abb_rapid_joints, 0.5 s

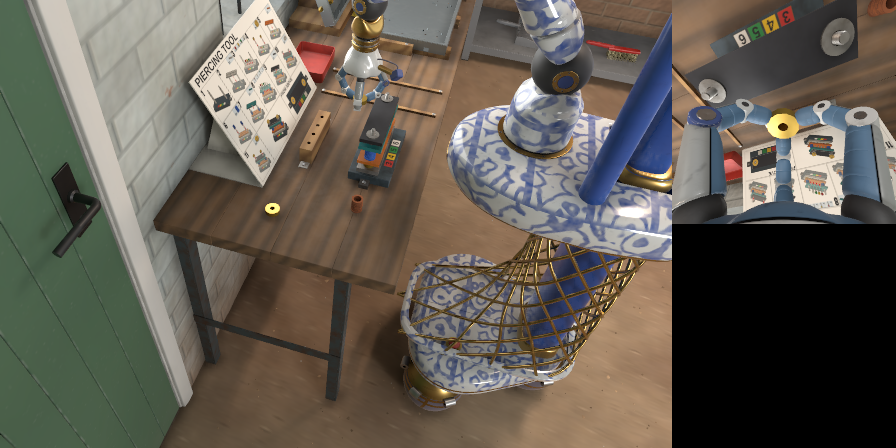R joints -10 29 -19 118 17 35 -60, 460 -41 915, 1 1 -100, 78 63 1, 28, tips 0 -23 132, 18 11 132, -19 10 131. Torso joints 573. Base. Camera 231 1048 1745, 15 -64 -75, -96 -29 5
MoveAbsJ [-9.6,29.2,-19.0,118.1,17.4,35.1,-60.2], vmax, fine, tool0;
g_MoveTo 28.2;
Set_thumb [0.0,-23.3,131.7];
Set_index [18.5,11.5,131.8];
Set_middle [-18.6,10.0,131.4];
Set_torso [573.1];
Set_base [0.0,0.0,0.0];

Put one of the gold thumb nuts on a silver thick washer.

MoveAbsJ [1.8,23.9,-18.1,123.1,13.1,34.8,-79.1], vmax, fine, tool0;
g_MoveTo 13.4;
Set_thumb [0.0,-18.3,129.4];
Set_index [10.5,4.5,126.8];
Set_middle [-12.1,7.1,128.0];
Set_base [0.1,0.0,0.0];
